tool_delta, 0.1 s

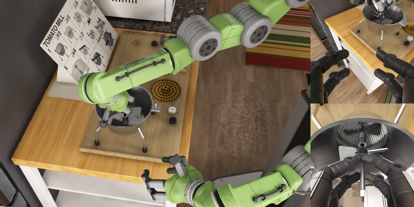R -108 840 717, 15 85 50, -96 1 28, 0, tips 18 -5 145, 18 5 145, -18 10 146, -18 -10 146. L 12 781 437, -51 58 64, 78 0 62, 44, tips 18 30 146, 18 -30 146, -18 -30 146, -18 30 146. Base. Camera 1003, 0 76 65, 100 0 0

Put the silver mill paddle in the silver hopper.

R503500505501500502500t500513494i500481490m500477488r500523488 L500500500500500500501t500501500i500500501m500500501r500500501 B500500500
